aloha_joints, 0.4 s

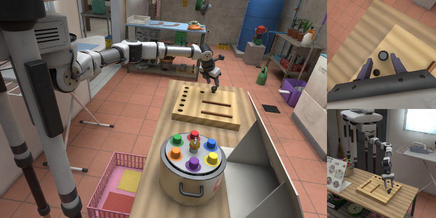R joints -13 88 91 55 107 60 -32, 1001 -200 101, 50 -13 -85, -25 -97 1, 52. Torso joints 636. Base. Camera -50 -595 570, 70 48 -52, 60 -80 7
[-0.224, 1.540, 1.592, 0.958, 1.859, 1.056, -0.561, 0.47, 0.636, 0.000, 0.000, 0.000]

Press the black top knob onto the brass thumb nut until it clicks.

[-0.213, 1.534, 1.594, 0.943, 1.863, 1.046, -0.559, 0.47, 0.636, 0.000, 0.000, 0.000]
